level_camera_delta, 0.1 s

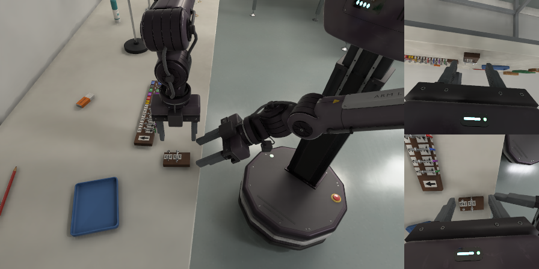R -51 521 450, 0 100 -2, 100 0 1, 70. L 11 541 414, -82 58 -1, 1 0 -100, 60. Camera 583, 2 75 66, 100 -2 0

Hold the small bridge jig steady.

R499505498500500500460 L483515500500500501500
